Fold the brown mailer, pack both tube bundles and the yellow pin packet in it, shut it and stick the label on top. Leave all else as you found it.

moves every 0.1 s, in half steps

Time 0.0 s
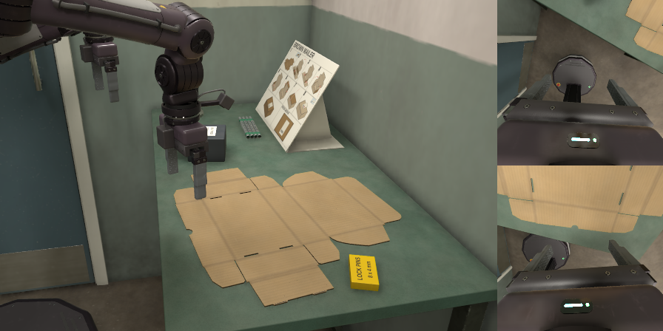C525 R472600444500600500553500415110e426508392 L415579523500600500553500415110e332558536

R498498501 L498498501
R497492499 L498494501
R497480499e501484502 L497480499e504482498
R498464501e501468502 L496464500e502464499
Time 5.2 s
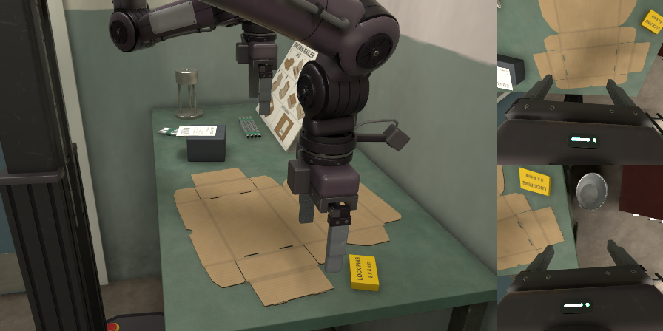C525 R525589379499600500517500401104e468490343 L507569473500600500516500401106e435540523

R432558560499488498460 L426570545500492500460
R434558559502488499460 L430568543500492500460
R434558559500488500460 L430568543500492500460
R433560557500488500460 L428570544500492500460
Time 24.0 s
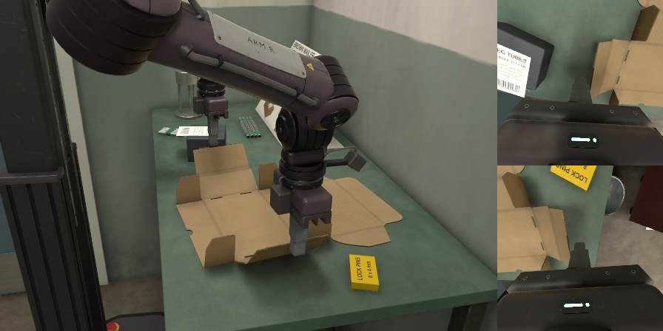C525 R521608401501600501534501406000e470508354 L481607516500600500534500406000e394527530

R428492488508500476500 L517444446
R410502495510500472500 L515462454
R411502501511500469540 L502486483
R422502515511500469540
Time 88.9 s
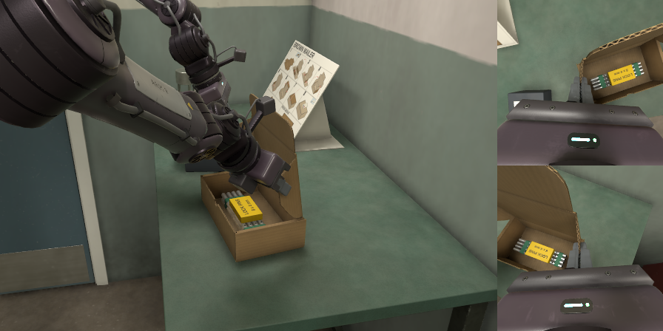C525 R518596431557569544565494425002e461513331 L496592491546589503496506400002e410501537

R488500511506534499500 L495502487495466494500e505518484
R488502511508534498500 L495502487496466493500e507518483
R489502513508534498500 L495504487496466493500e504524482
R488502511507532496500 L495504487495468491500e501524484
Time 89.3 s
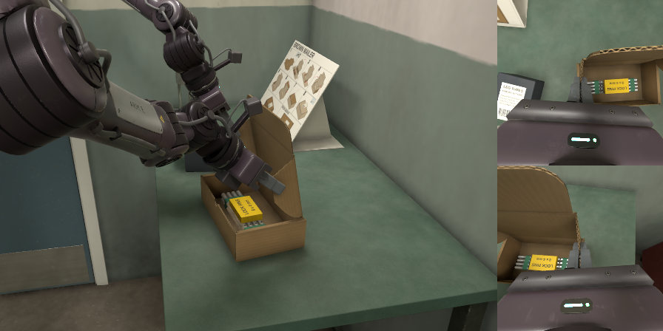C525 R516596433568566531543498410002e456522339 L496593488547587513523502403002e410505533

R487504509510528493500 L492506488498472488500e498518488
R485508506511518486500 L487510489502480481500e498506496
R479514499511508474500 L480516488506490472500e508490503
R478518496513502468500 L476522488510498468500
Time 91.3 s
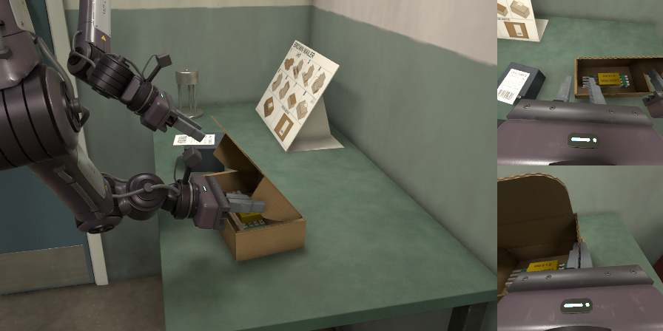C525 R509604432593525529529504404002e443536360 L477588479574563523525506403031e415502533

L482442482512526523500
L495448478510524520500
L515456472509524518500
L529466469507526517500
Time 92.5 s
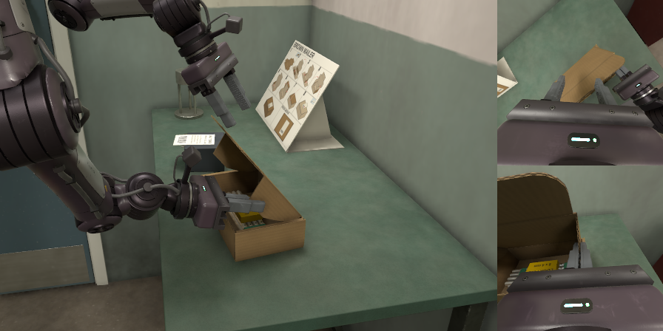C525 R508604432593525529529503404002e443536360 L499571455548588496455521413058e409525512

L555534442502532512500
L554534443502532512500
L534524462502522508500
L511506486
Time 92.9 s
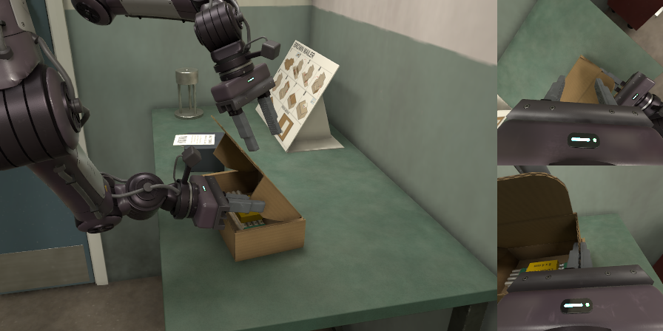C525 R508604432593525529529503404002e443536360 L510578444538592488436517425058e424520502

hold
hold
hold
hold
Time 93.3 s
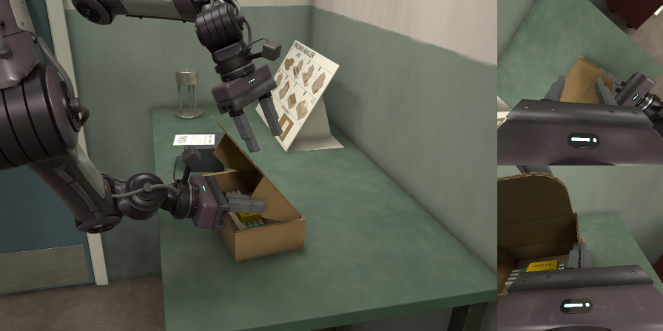C525 R508604432593525529529503404002e443536360 L510578443538592488435517426058e424520502

hold
L498498501
hold
L498498501
hold
L498498501
L493502499
L479510495498500501500
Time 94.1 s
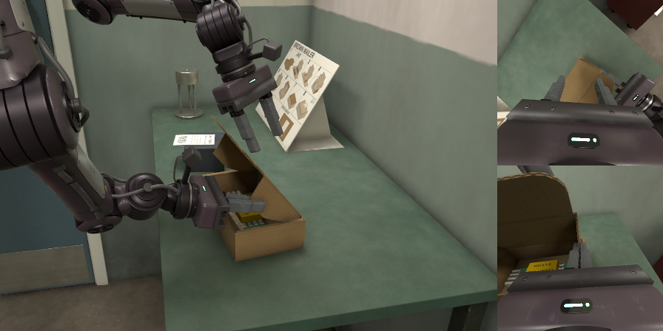C525 R508604432593525529529503404002e443536360 L510578443538592488435517426058e424520502

L469520492
L466530491
L468540490
L477552494
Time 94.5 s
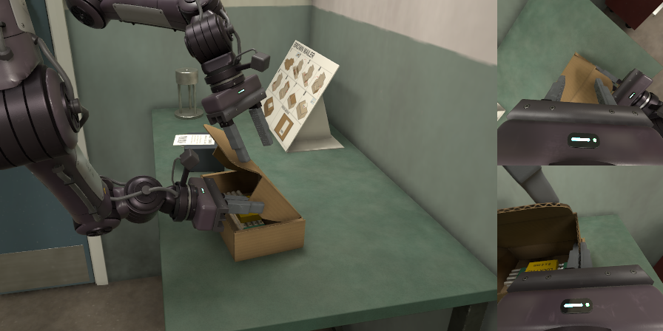C525 R508605432593523529529503404002e442536361 L505583441539591487436517425057e420522503

L488556499
L502552504
L505544504
L504528507
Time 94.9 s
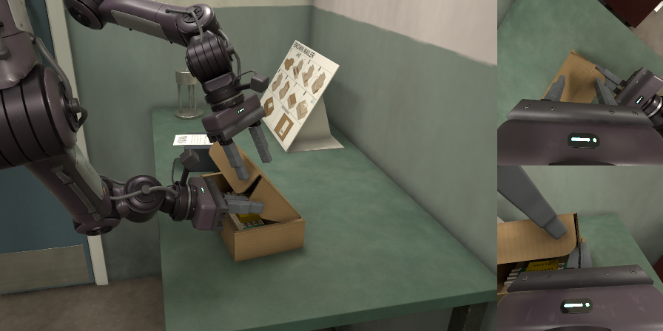C525 R508605432593524529529503404002e443536360 L506591441538592486435516426058e420522502

L498508505
L488484502
R498498501500500500514 L482470500
L489478501
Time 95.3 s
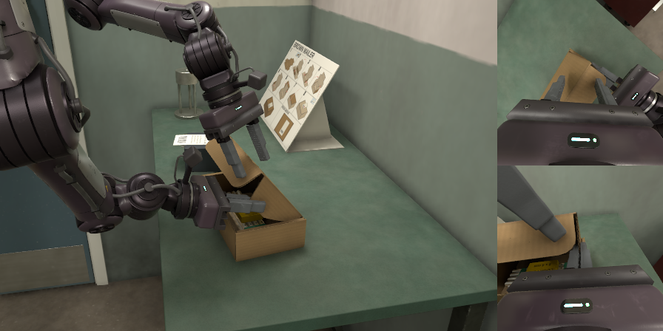C525 R509604432592525529529503404002e443536359 L504590441537592486435516426058e419523503

L495492503
hold
hold
R496498500
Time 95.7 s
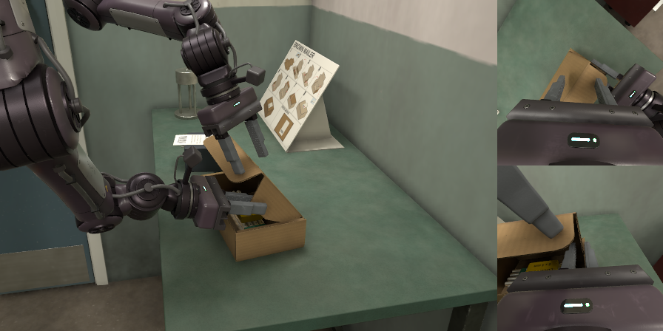C525 R508604432592525529529503404016e443536360 L504588441537592487435516426058e419523503

R482494496
R444484484e467500475
R431480462e447496453
R464486426e467484436
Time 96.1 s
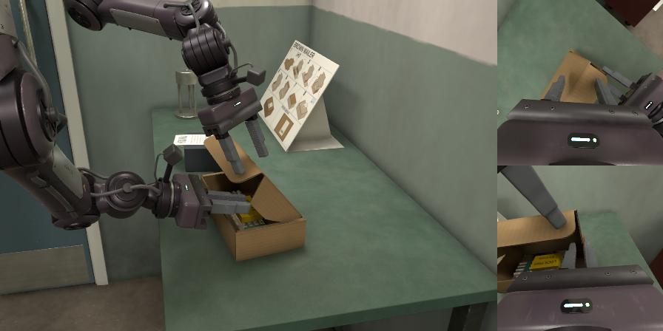C525 R499602428592525529529503404016e437535354 L504588441537592487435516426058e419523503

R506496407
R530504415498498505500
R538508438494498514500
R541512470490498523500
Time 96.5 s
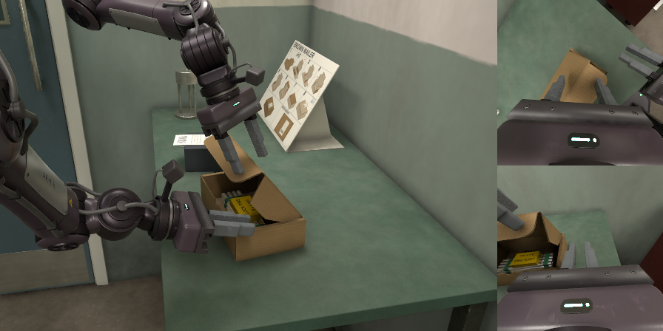C525 R504602410591530529530503405016e439528339 L503588441537592488435516426058e419523503

R539516498487498532500 L497500499501500497500
R543518509486498534500 L495504498501500493500
R543518514486496534500 L489508497503500489500
R543516514487496536500e550472488 L487510496503500489500
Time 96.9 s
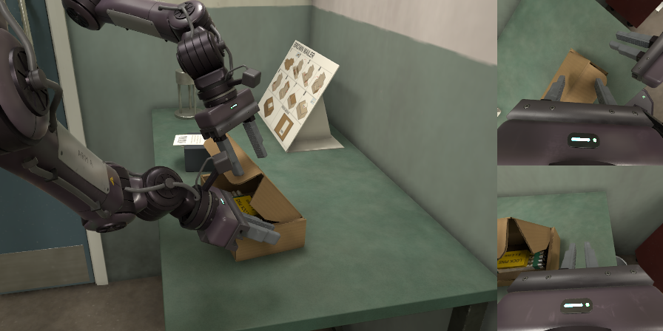C525 R514607411580554527531501405016e448522334 L503589441541590489436520426058e418523505

R545516513485496537540 L487510496503500489500
R549518513485496537540 L487510498503500489500
R553518515487498536540 L487510498503500489500
R558518520487498536540 L487510498503500489500
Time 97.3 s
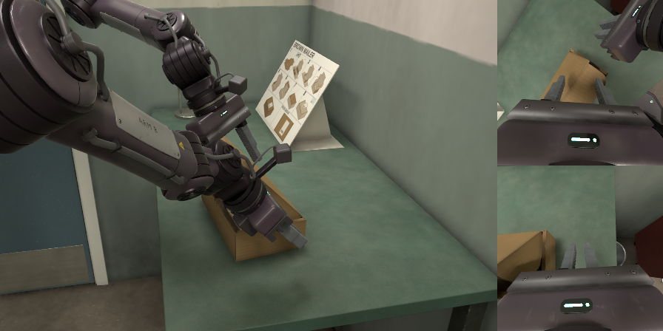C525 R525611413562576521533500405016e457519335 L501591440548587491438527426058e416522508

R559520523487498536540 L489510497503500489500
R561520522485500537540 L489510497504500491500
R555518523485500537540 L489510497504500491500
R544516529488500538540 L489512497503500489500
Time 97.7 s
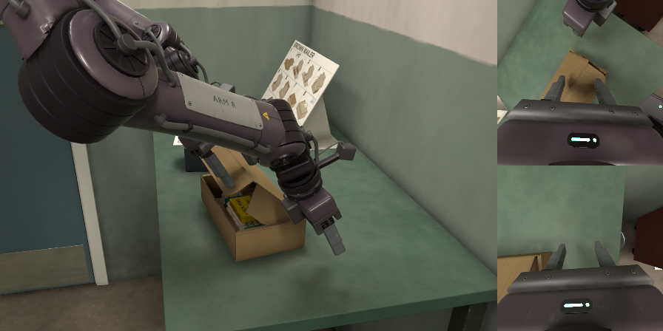C525 R540615418539591513532499405056e466523351 L499593439554584493440533427058e416521510

R520516544488498538540 L490510498503500489500
R484514569489498535540 L493504499
R463510571490498528500
R472502542
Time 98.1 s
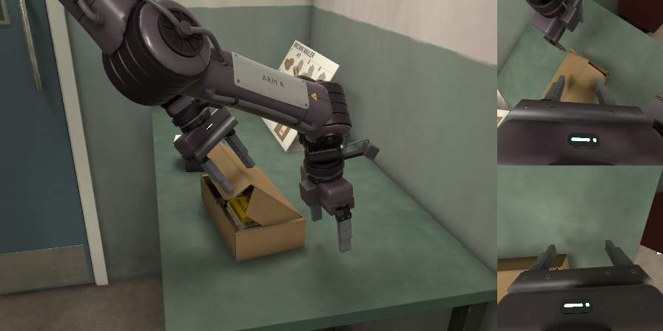C525 R539619431515599506533501406103e475522376 L498594439558581495442537428058e417520512

R489498510497500504500
hold
hold
R497498499
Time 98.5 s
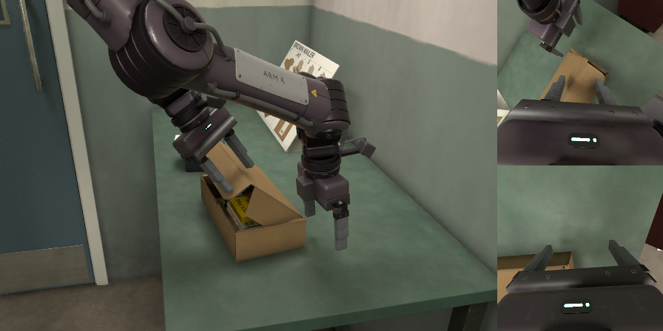C525 R538619432513599505533500406110e475522379 L498594439558581495442537428058e417520512

hold
hold
hold
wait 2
R497496499
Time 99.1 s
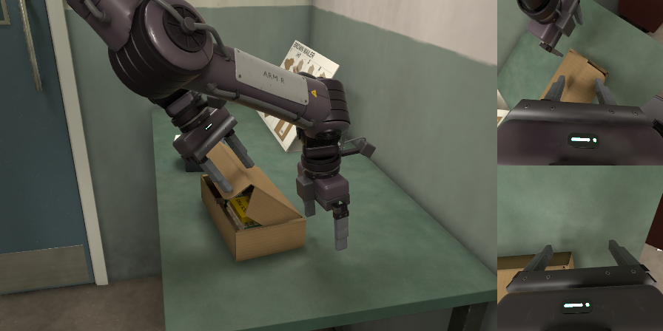C525 R538619432513599505533500406110e475522378 L498594439558581495442537428058e417520511

hold
R497498499
hold
hold
R477498494 L498504501
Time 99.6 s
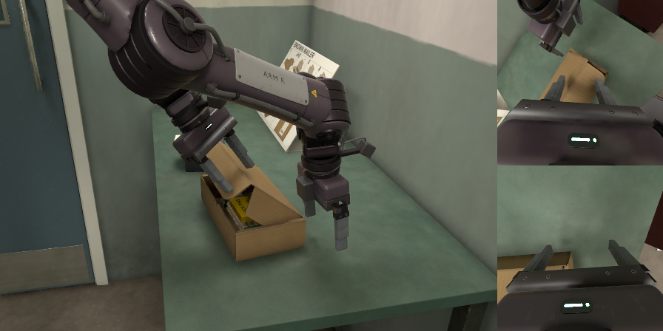C525 R538619432513599505533500406110e475522378 L498594439558581495442537428058e417520511

R462498488 L501510502
R472498490 L505520504501500497500
L509528504502500495500
R493500499 L512530505504500491500
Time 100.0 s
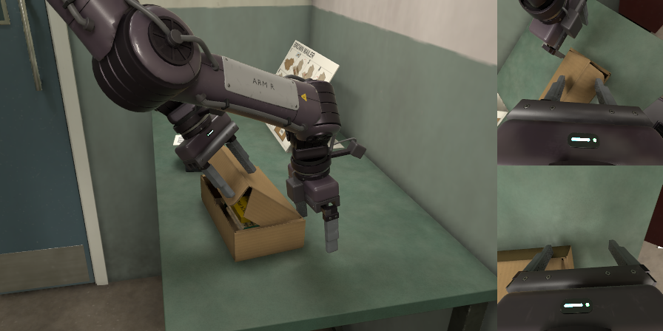C525 R534619430514599505533500405110e472524373 L499597439559581495442537428058e418520510

L512526505504500487500
R494500501 L506524503508500480500
L499526503510500477500e524492481
L495528503507498483500e518498479
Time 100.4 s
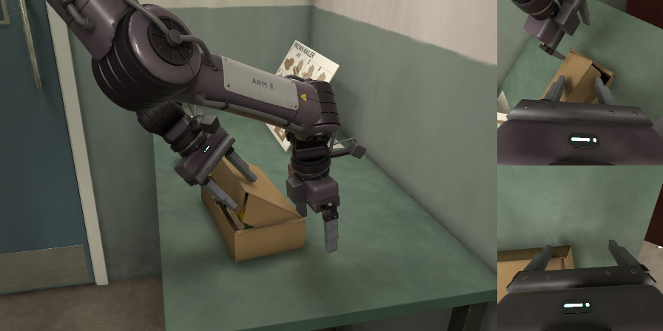C525 R534619430514599505532500405110e472524373 L500602439567574497446547430059e421519508

Re508494503 L495528503502498495523e506504481
L487524498498498505500
L479520490495498512500
L472516485493500517500
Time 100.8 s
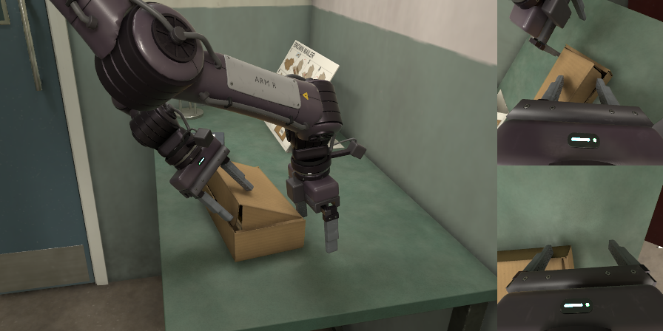C525 R534619430513599505533500405110e473524373 L498608438568573498447547430071e421520506

L468516487493500517500
L470526491494500514500
R497496499499500498500 L478536493495500512500
L487540496497500511500
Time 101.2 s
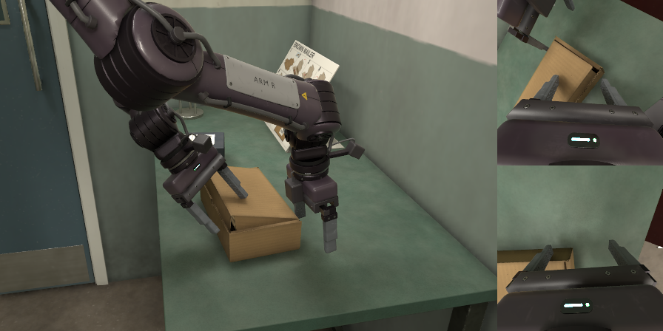C525 R533619431513599505533500406110e473524373 L493613436560580495442539428082e418523504

L491536496497500508500
L494526497
L495516498
L495510498
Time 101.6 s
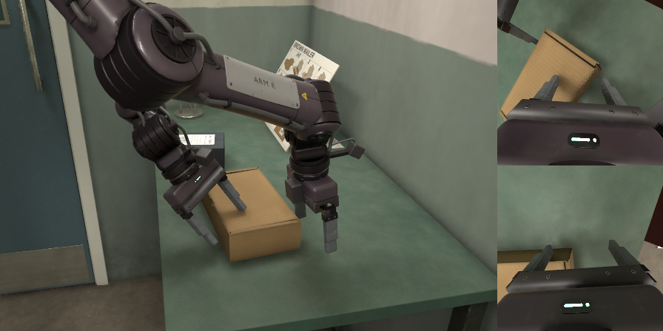C525 R533619430513599504533500406110e473524373 L493618435558581495442537428082e417525501

R499494503 L495500498
R509478504 L496460500
R516458505 L497422499e501482540
R518446509 L501436502
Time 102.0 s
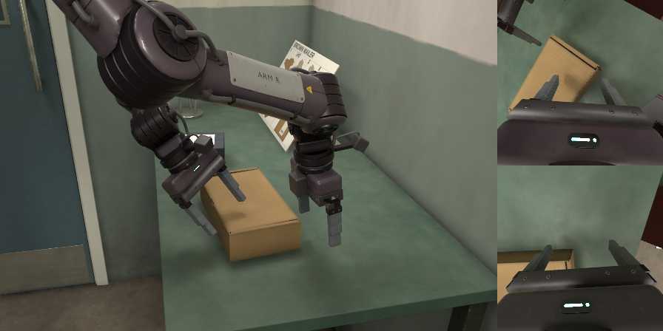C525 R535614431513599505533500406110e474523373 L492610435558582494441536428082e417523506

R515448508 L498476501
R509468504
L497498499
hold
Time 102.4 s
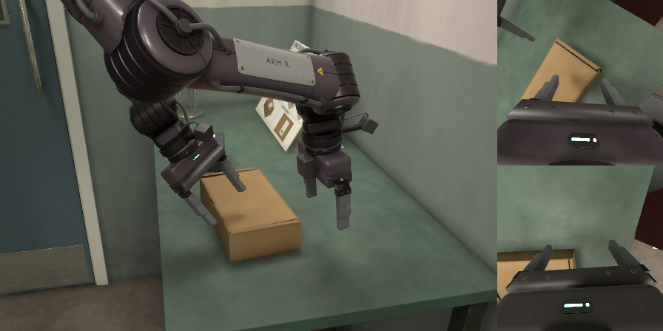C525 R538608432513599504533500406110e475522373 L492607435557582494441536428082e417522507

R496498502
hold
hold
R496498502
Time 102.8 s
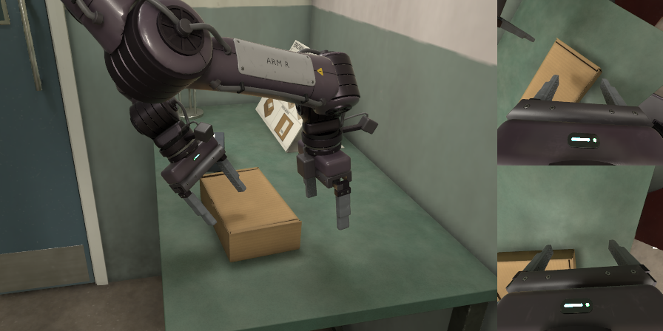C525 R538608432513599505533500406110e475522373 L492607435557582494441536428082e417522507

R496498502
hold
hold
L482498543501508497460
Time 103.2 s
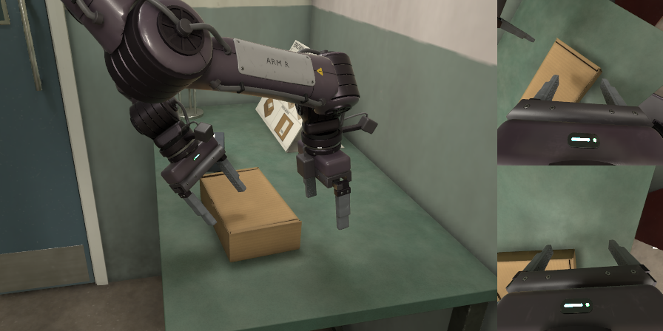C525 R538608432513599505533500406110e475522374 L492607436558582493440536428082e417522507

L466498583503518494460
L461498603504522491460
L460498602503524489460e471450583
L460500597505522488466e469450575
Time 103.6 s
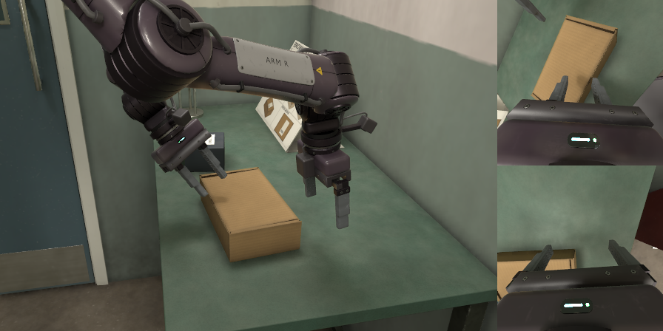C525 R538608433513599504533500406110e475522374 L485607455561578487433542439046e411514526

L461498595506522490500e463454564
L462498596506522490500e455456557
L464498595505520488500e455458548
L462500596505520488500e454462542
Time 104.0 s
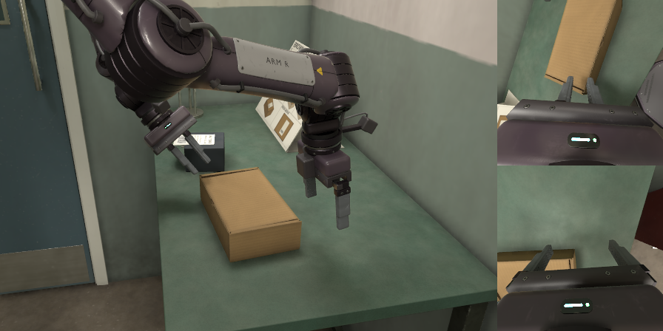C525 R538608432513599504533500406110e475522374 L476607479565573479427551454026e401504539

L463498598507520487500e456464536
L460498597507520487500e446470530
L462498596506520486500e440478524
L461498595506520486500e451478519
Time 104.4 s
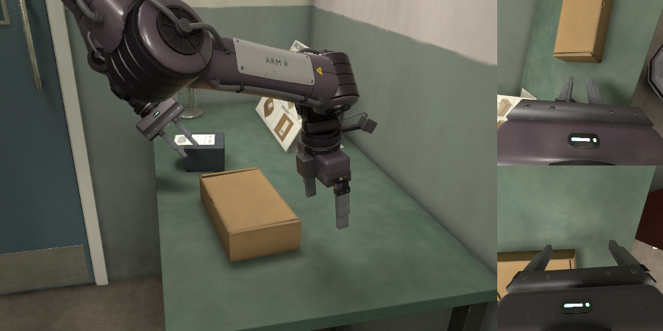C525 R538608433513599504533500406110e475522374 L468606501568568473427560468026e389497546

L464496595506518486500e457482513
L464496595506518486500e457488509
L462498596508518485500
L461498595508518485500
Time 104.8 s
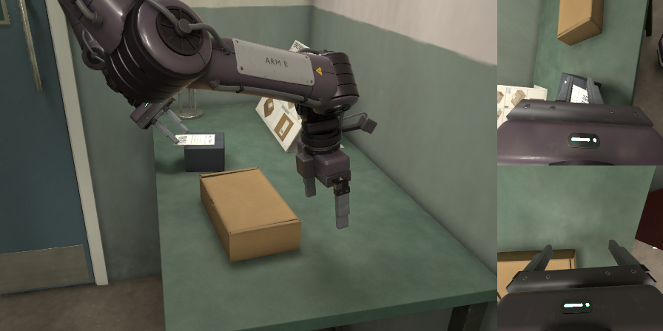C525 R538608433513599504533500406110e475522374 L461606520571562467430568480026e380493548

L464496595508518485500
R499498498 L463498594508516485500
L464498595508516485500
L463496594508516485500
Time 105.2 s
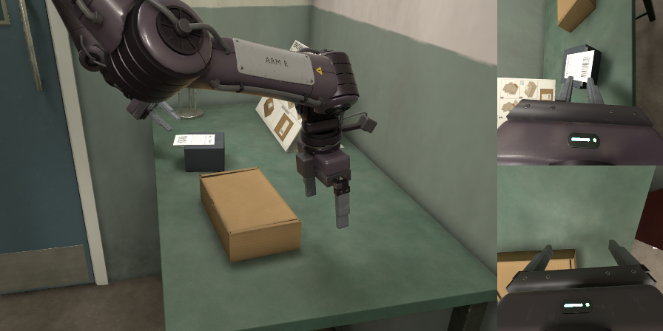C525 R538607433514599504533500406110e476522374 L453606542573556461437577493026e376495547

L466494587508514485500
L477498550506510490500
L491498514
hold
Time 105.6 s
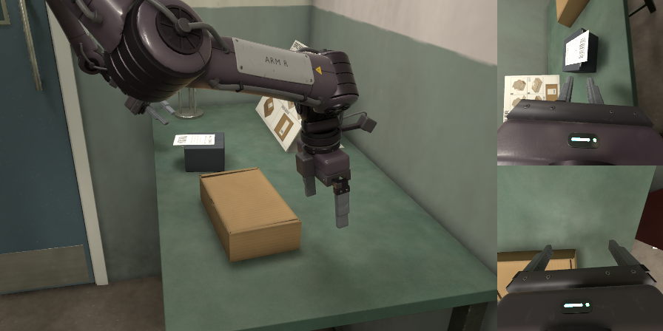C525 R538607433514599504533500406110e476522374 L448605554574552457442582500026e376502544

L501498497
hold
hold
hold
hold
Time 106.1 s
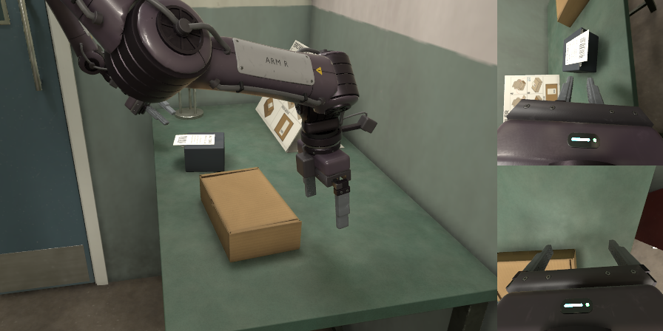C525 R538607433514599504533500406110e476522374 L448606554574552458442582500026e376502544

L499496494
hold
L500496496
hold
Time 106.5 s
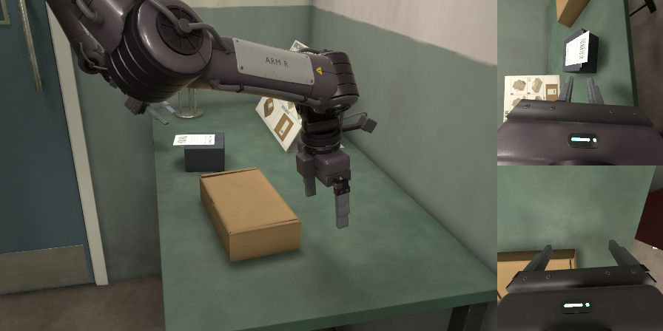C525 R538607433514599504533500406110e476522374 L448605553574552458442582500026e376501544

hold
hold
L500498453499498498500
L503502410499496498500e498478510
L512512410500496500500e513496502
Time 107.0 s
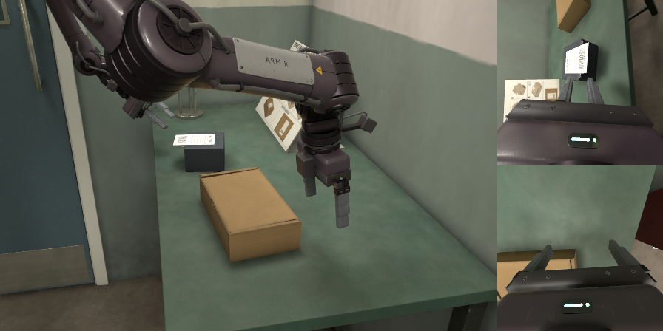C525 R538607433514599504533500406110e476522374 L449606544575552458443582499026e375499546

L522524434500496500500
L532530454
L537526472
L526514484
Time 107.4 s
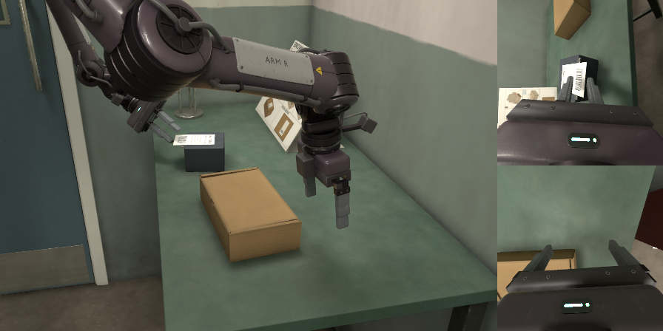C525 R538608433513599504533500406110e476522374 L455612533576552460443582498026e380503543

L508504494
hold
L496498497500500500474
hold
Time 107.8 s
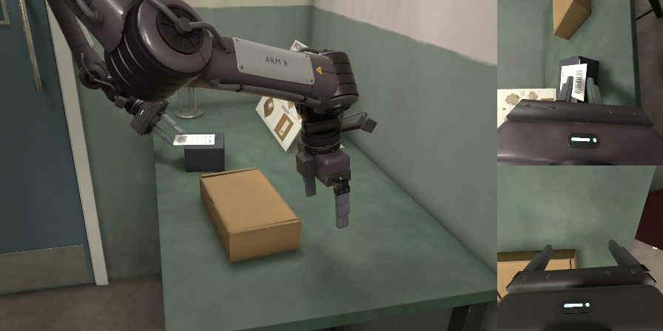C525 R538607433514599504533500406110e476522374 L456613533576552460443582498026e381504542

hold
hold
hold
hold
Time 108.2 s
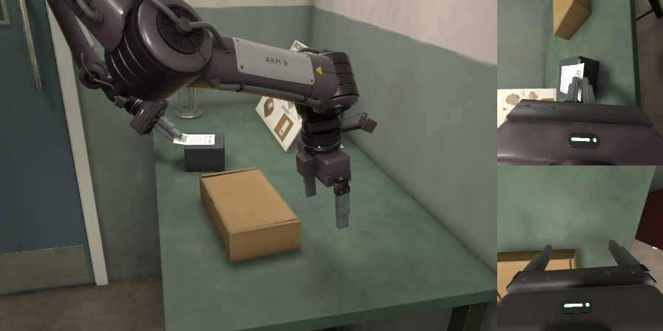C525 R538607433514599504533500406110e476522374 L457611533576551459444583498004e380504543

L499504498
L495498498
L492478497
L490448498
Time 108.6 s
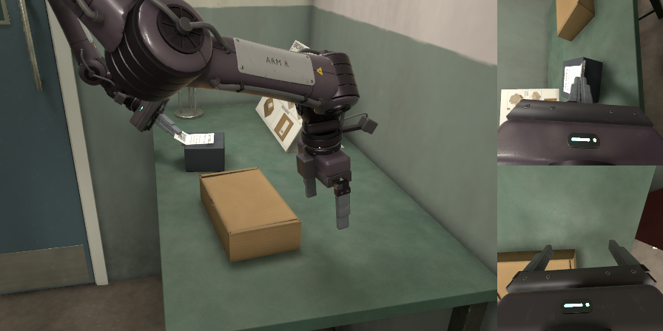C525 R538608433513599504533500406110e476522374 L457609533576551460443582498000e379501545

L487424498
L482414496
L484416495
L491448496
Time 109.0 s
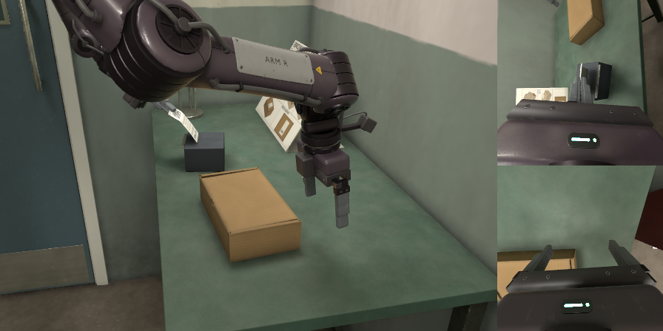C525 R538607433514599504533500406110e475522374 L454591533576552460443582498000e370485551

L499482498
hold
hold
L498498496
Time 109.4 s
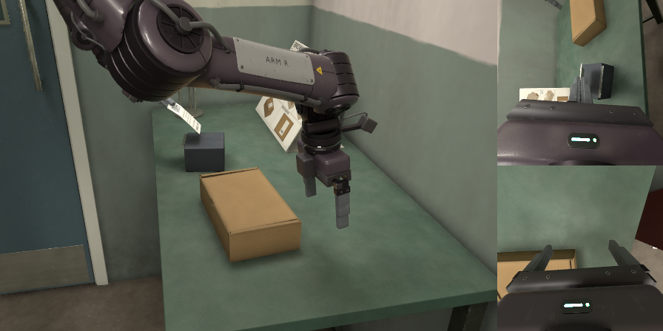C525 R538608433513599504533500406110e476522374 L454589533575552460443582498000e369483551

hold
R489496501500492500460 L509500478502498499500
R478494509500480500460 L530502444503494496500
R469494514501470502460 L544504416502492495500
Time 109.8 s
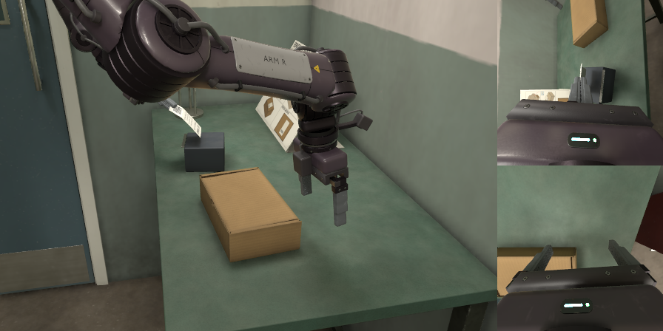C525 R536607434513599505540499408110e475522373 L456590528577551462444583497000e370484551

R468494517503468501500 L548504410502492495500
R468492517502468499460 L548504410502492495500
R467492515502468499460 L547504413502490495500
R468492517502468499460 L544504412502490495500
